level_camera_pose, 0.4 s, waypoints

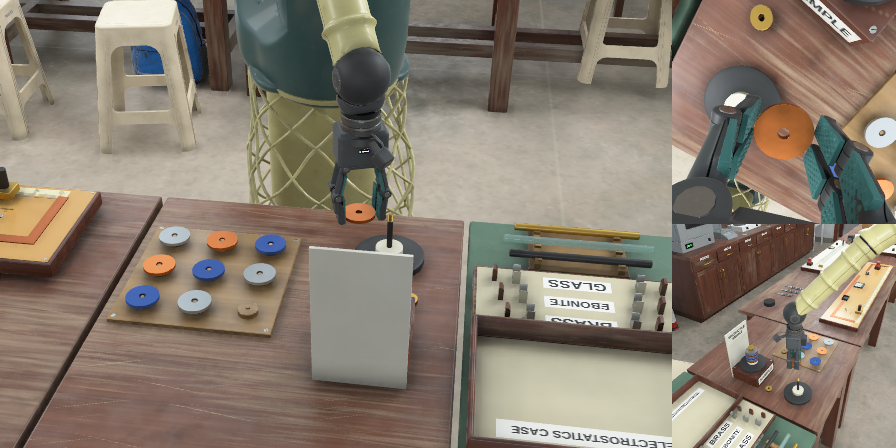R 35 797 1239, 0 100 0, -98 -1 -19, 53. Base. Camera 935, 0 56 83, 100 0 0
R509699560500600500402499481053 B500500500

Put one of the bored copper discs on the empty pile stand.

R523702569500600500402500481045
